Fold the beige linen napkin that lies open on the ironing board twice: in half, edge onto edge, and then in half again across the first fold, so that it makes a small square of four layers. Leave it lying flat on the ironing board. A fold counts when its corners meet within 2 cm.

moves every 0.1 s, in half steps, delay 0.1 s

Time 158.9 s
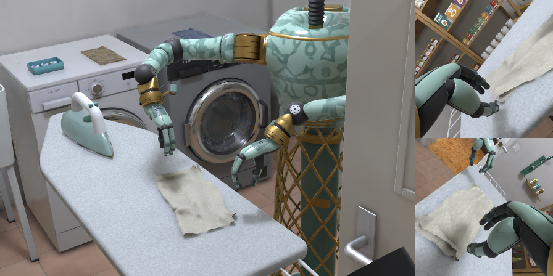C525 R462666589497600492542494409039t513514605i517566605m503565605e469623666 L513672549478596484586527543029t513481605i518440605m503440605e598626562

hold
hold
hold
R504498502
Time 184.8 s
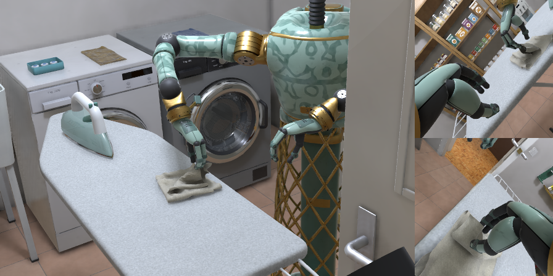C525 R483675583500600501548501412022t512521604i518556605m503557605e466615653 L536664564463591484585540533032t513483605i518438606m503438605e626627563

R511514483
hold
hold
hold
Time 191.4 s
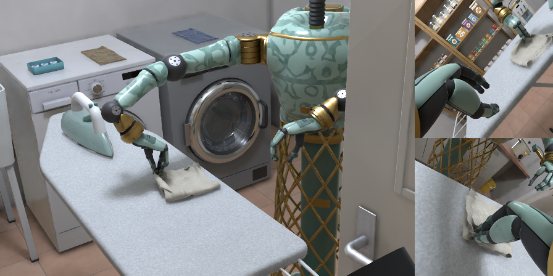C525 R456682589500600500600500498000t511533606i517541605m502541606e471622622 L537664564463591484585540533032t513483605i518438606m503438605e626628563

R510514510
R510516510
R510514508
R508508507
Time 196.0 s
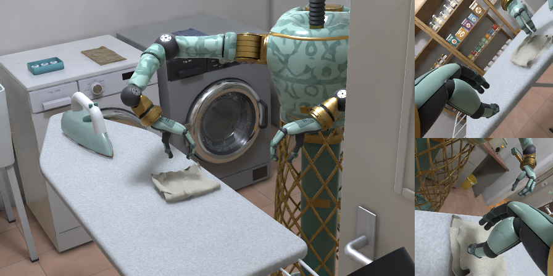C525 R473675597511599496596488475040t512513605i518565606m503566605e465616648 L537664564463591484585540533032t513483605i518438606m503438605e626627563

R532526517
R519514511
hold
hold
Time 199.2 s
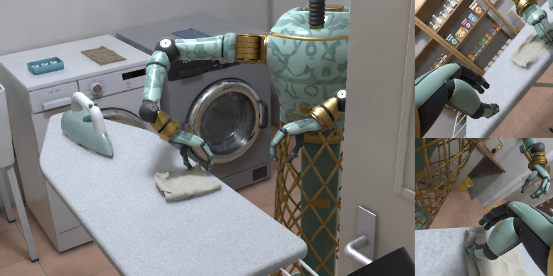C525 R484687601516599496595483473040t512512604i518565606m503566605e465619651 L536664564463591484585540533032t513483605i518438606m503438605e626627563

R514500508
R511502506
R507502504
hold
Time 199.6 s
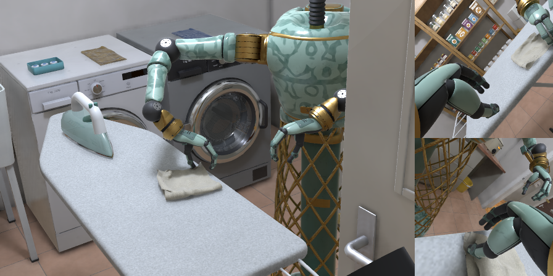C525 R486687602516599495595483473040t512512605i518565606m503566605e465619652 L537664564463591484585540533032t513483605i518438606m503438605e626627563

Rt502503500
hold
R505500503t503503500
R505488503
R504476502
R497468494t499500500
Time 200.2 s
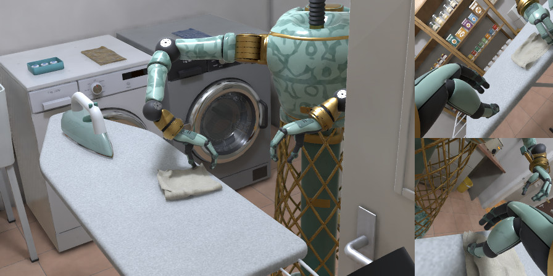C525 R486686602516599496595483473038t514514605i518565606m503566605e466620653 L536664564463591484585540533032t513483605i518438606m503438605e626628563

R491470484t498499500
R487478474498500499500
R485488473
R493496485
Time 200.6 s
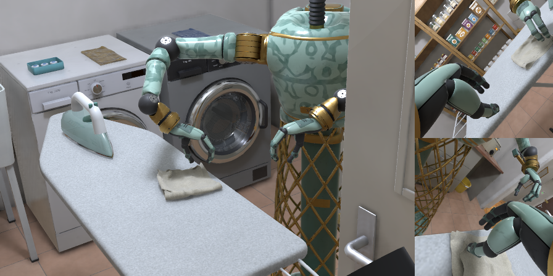C525 R484680598517598495595483473038t513514605i518565606m503566605e465618651 L537664564463591484585541533032t513483605i518438606m503438605e626627563

R499498497t500499500
hold
hold
hold
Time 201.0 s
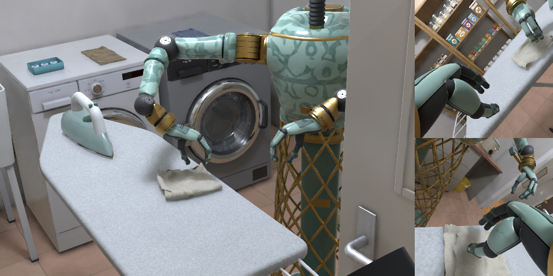C525 R482679596517598495595482473039t513514605i518565606m503566605e465617649 L536664564463591484585540533032t513483605i518438606m503438605e626627563

hold
R510508499
R516516495502500501500
R520520497
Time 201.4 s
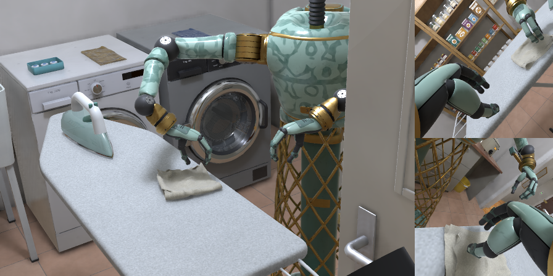C525 R483680596517598495595482473039t513513605i518565606m503566605e465617648 L536664564463591484585540533032t513483605i518438606m503438605e626627563

R518520501
R517516507
R517512514
R515506522
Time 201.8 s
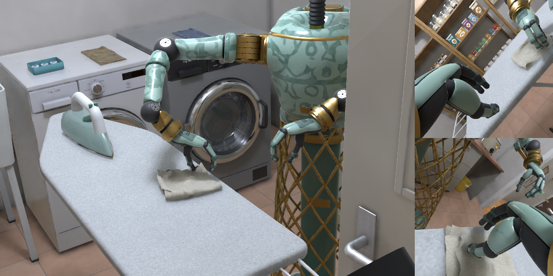C525 R486685595517599496595483473039t513513605i518565606m503566605e465617646 L537664564463591484585540533032t513483605i518438606m503438605e626627563

R513500526
R512498525
R511500522
R508500514
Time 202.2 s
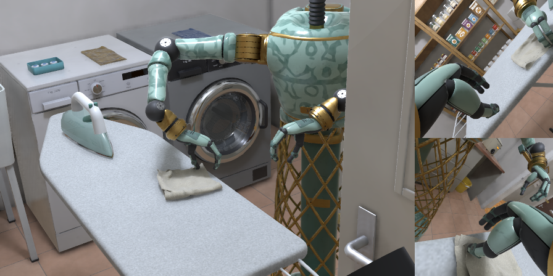C525 R489686600517599495595483473039t513513605i518565606m503566605e465619652 L536664564463591484585540533032t513483605i518438606m503438605e626627563

R506498506
hold
hold
hold
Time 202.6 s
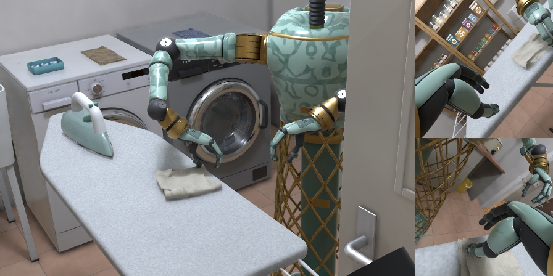C525 R489686601517599496595483473039t513513605i518565606m503566605e466619653 L536664564463591484585540533032t513483605i518438606m503438605e626627563

R503504504
R504506502
R504506502
R504506502
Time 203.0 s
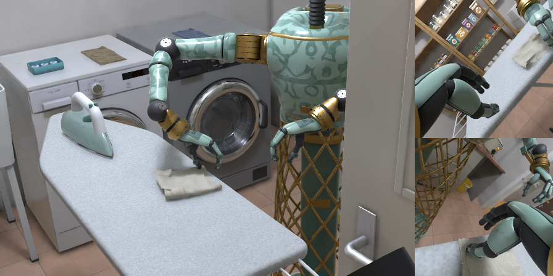C525 R490686601517599496595483473040t513513605i518565606m503566605e465619653 L537664564463591484585540533032t513483605i518438606m503438605e626627563

hold
hold
R504504505
R505502507
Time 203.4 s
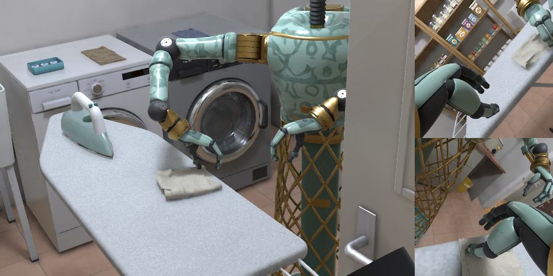C525 R490687601516599496595483473040t513513604i518565606m503566605e465619652 L537664564463591484585541533032t513483605i518438606m503438605e626627563

R509502509
R510502510
R510502510
R509502512
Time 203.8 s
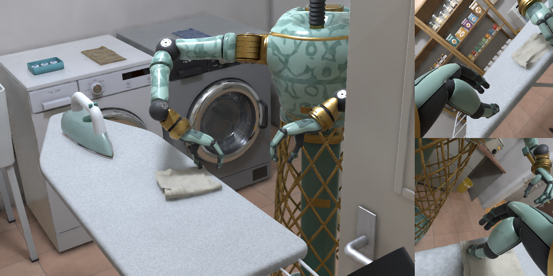C525 R490687602516599496595483473040t511513604i518565606m503566605e466620654 L536664564463591484585540533032t513483605i518438606m503438605e626627563

R509502509
Rt503500500
R504502505
Rt504501501
hold
Rt505501501
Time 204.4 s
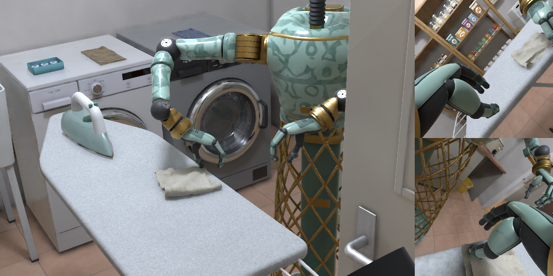C525 R491687603516599496595483473040t511513605i518565606m503566605e466620655 L536664564463591484585540533032t513483605i518438606m503438605e626627563

hold
R504494505
R503482506t505500500
R498470499t502500500
R490466490t498500500
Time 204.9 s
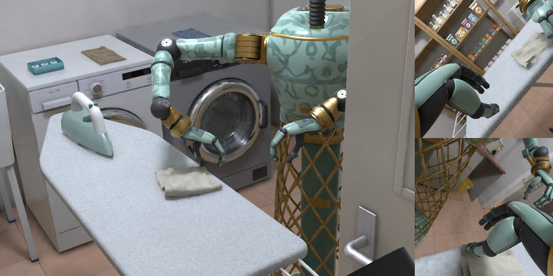C525 R491685604516599496595483473039t515514605i518565606m503566605e466621657 L536664564463591484585540533032t513483605i518438606m503438605e626628563

R483472481499500497500
R480478478
R478482477
R479486480
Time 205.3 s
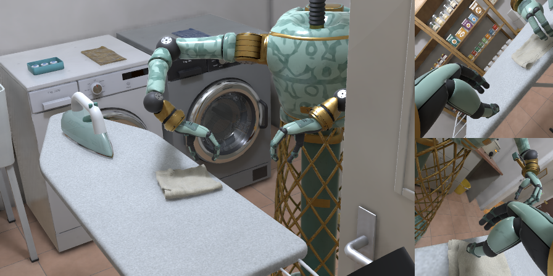C525 R487679600518598495594482473039t514514605i518565606m503566605e466619654 L537664564463591484585541533032t513483605i518438606m503438605e626627563

R486490488
R496496498499500502500
R504498502
hold
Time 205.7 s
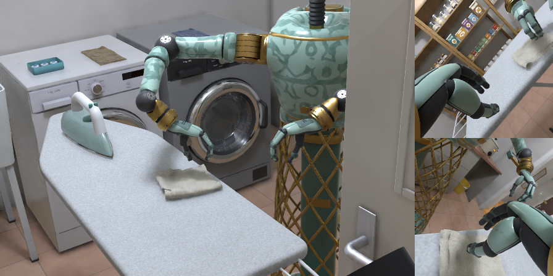C525 R484677596518598495594482473039t513514605i518565606m503566605e465617650 L536664564463591484585540533032t513483605i518438606m503438605e626627563

hold
R503508511
R501520523
R503528529
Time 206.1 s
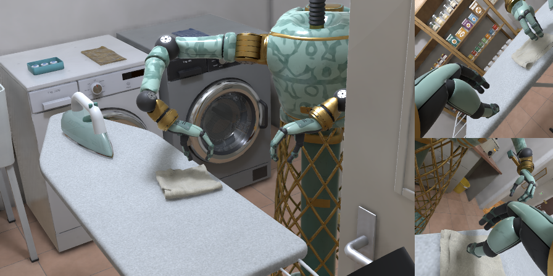C525 R484678597517598495595482473039t513514605i518565606m503566605e465617651 L537664564463591484585540533032t513483605i518438606m503438605e626627563

R504530525
R506530519501500503500
R506526510
R504516505
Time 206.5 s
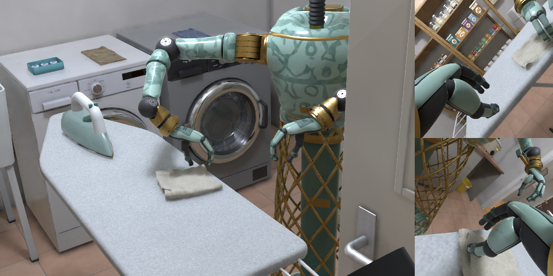C525 R484684602517598495595482473039t513514605i518565606m503566605e466619653 L536664564463591484585540533032t513483605i518438606m503438605e626627563

R504506502
hold
Rt499499499
hold
R505500503
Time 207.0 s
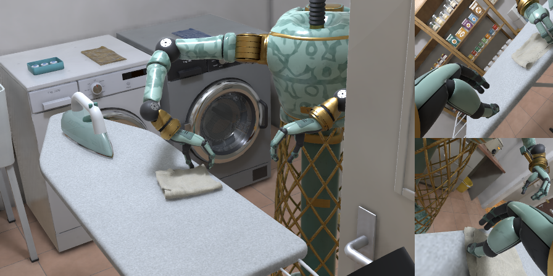C525 R484687602516599495595483473039t513513605i518565606m503566605e465619652 L537664564463591484585540533032t513483605i518438606m503438605e626627563

R507498504498500499500
R511498506
R512498507
R511498508t500501500
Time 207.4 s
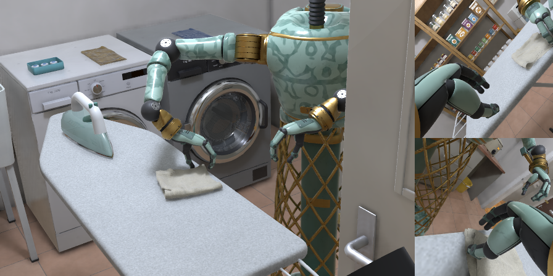C525 R485687603517598495595482473040t512512604i518565606m503566605e466620653 L536664564463591484585540533032t513483605i518438606m503438605e626627563

R511500508
R511498506
R509498505
hold
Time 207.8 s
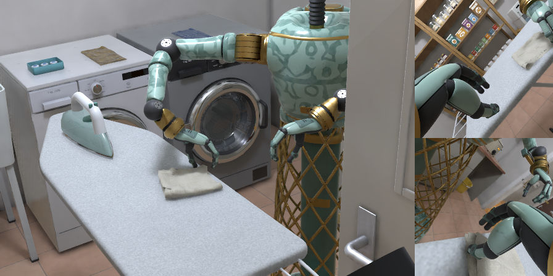C525 R487687604517598495595482473040t512513604i518565606m503566605e466620655 L537664564463591484585540533032t513483605i518438606m503438605e626627563

hold
R504486502
R502476501
R505474491
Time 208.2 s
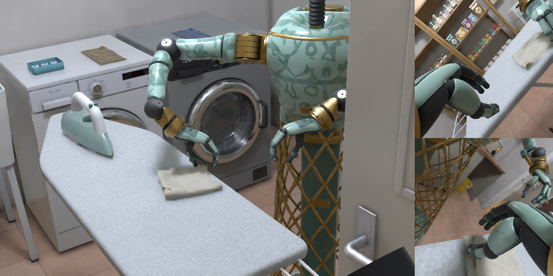C525 R487685604517598495595482473040t512513604i518565606m503566605e466621656 L536664564463591484585540533032t513483605i518438606m503438605e626627563

R510478482503500499500
R512486477
R515494476500500500500
R512498486
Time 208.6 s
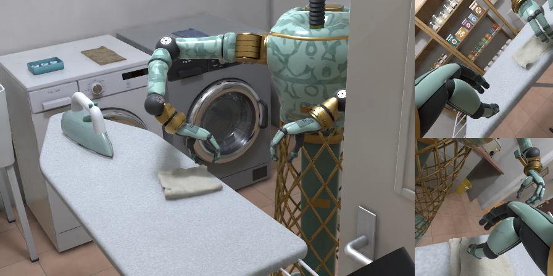C525 R489681599517598496595482473040t512513604i518565606m503566605e466619653 L536664564463591484585540533032t513483605i518438606m503438605e626627563

hold
hold
hold
hold
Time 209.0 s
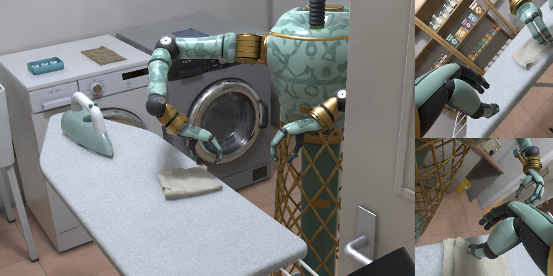C525 R490681598517598496595482473040t512513604i518565606m503566605e465618652 L536664564463591484585540533032t513483605i518438606m503438605e626627563

R507498508
R513500514
R515502518
R514504517499500502500
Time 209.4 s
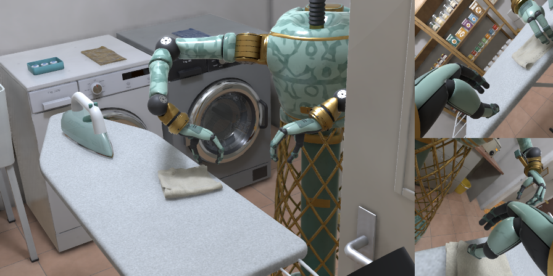C525 R491681600517598496595482473040t512513604i518565606m503566605e466619653 L536664564463591484585540533032t513483605i518438606m503438605e626627563

R511508517
R507512515
R505514516
R503514515
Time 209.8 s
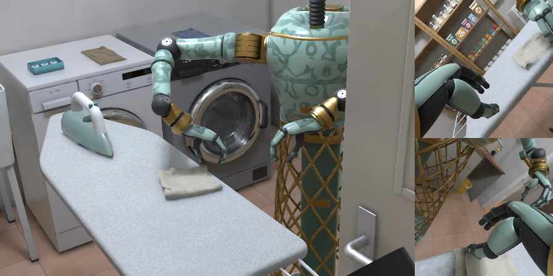C525 R492684603516599495595483473040t512513604i518565606m503566605e466620657 L537664564463591484585540533032t513483605i518438606m503438605e626627563

R502514513
R500512512
R502506508
hold
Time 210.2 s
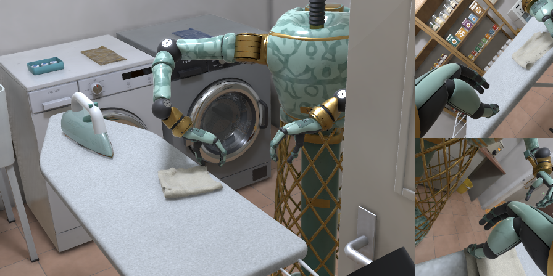C525 R492687605517598495595483473040t512513604i518565606m503566605e466621658 L536664564463591484585540533032t513483605i518438606m503438605e626627563

hold
hold
R502482501
R501466498t501500501
R493466487
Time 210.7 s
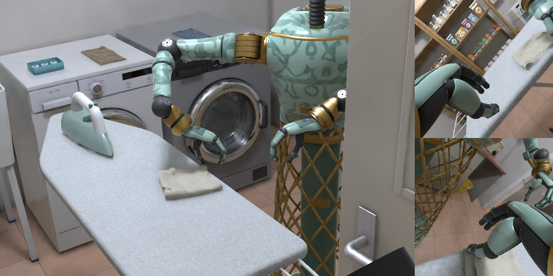C525 R492684605516599495595483473040t512513604i518565606m503566605e467622659 L536664564463591484585540533032t513483605i518438606m503438605e626627563

R483472473
R477478467
R478484470
R488492484
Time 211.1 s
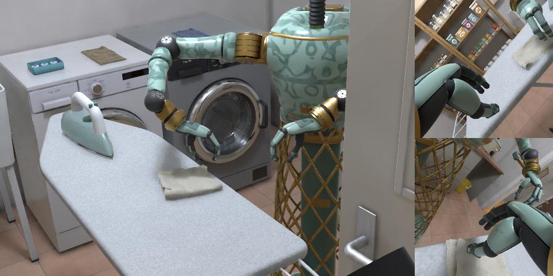C525 R488679599517599495595483473040t513513605i518565606m503566605e466619654 L536664564463591484585540533032t513483605i518438606m503438605e626627563

R499496497
R503498504
hold
R503500506
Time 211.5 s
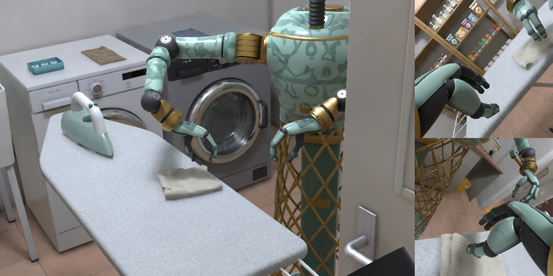C525 R486678598517599495595483473040t513513605i518565606m503566605e465618652 L536664564463591484585540533032t513483605i518438606m503438605e626627563

R505508516500498500500
R506516526
R509522530
R509528525
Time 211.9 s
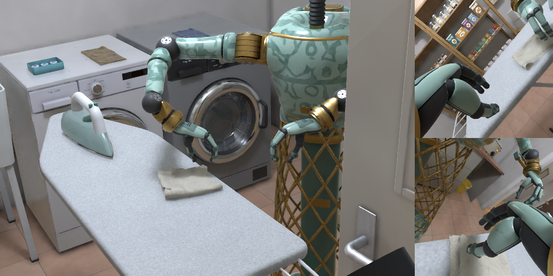C525 R487681601517598495595483474040t513513605i518565606m503566605e466619654 L536664564463591484585540533032t513483605i518438606m503438605e626627563

R507528517
R504524509500500500500
R504514502
hold
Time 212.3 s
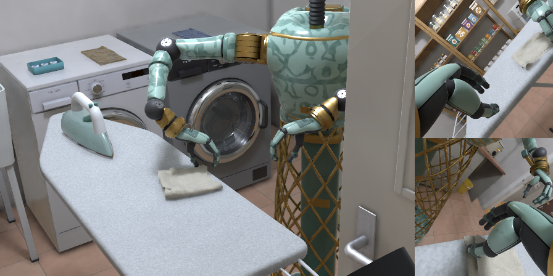C525 R488686604517598495595482474040t513513605i518565606m503566605e466620655 L536664564463591484585540533032t513483605i518438606m503438605e626627563

Rt499500499
hold
hold
R501500503
R500500504500502500500
